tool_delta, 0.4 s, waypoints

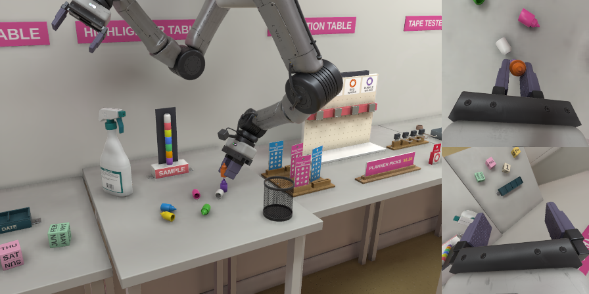R -384 64 1042, -46 72 -51, -83 -56 -5, 94. L 19 475 1083, -48 82 -30, -53 0 85, 21. Base. Camera 536, 0 34 94, 100 0 0

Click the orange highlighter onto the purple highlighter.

R500501500 L489500516500500500479 B500500500
